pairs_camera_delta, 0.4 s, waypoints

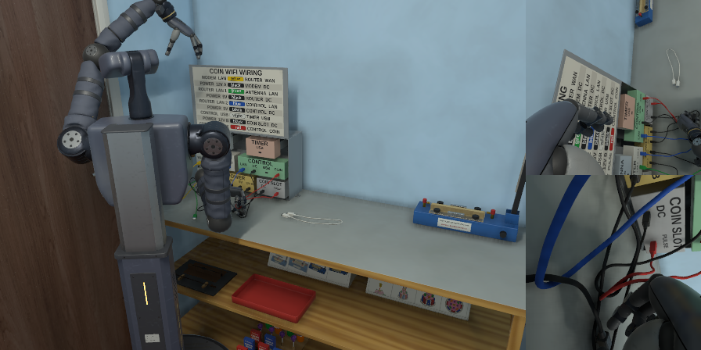R -98 158 1941, 45 88 -16, 72 -26 64, 10, tips 15 29 124, 15 65 126, 6 43 74, -10 40 66, -21 39 60. L -308 -467 1713, -13 87 48, -98 -5 -18, 96, tips 15 12 123, 21 -106 124, 4 -106 125, -13 -107 122, -28 -104 102. Base. Camera 1599, -3 -94 -35

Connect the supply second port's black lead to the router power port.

R: position x=-2 y=+1 z=-1 rotation rx=+1.8 ry=-1.4 rz=+1.2 grip=-9 thumb thumb_x=+0 thumb_y=+5 thumb_z=+0 index index_x=+1 index_y=-9 index_z=-1 middle middle_x=+0 middle_y=+0 middle_z=+0 little little_x=+0 little_y=+0 little_z=+0 | L: thumb thumb_x=+0 thumb_y=+0 thumb_z=+0 index index_x=+0 index_y=+0 index_z=+0 middle middle_x=+0 middle_y=+0 middle_z=+0 | base forward=+0 left=+0 turn_left=+0.0
